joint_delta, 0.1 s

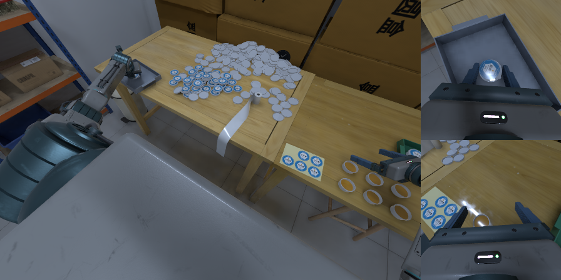R joints 19 28 98 61 -75 142, 655 -304 78, 56 54 -63, 71 -71 2, 110. L joints 19 57 57 31 -51 33, 561 874 22, 41 53 -74, 79 -61 0, 53. Torso joints 655. Camera 112 40 602, 45 29 -84, 55 -84 0

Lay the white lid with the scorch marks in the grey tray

L499498499498502501491
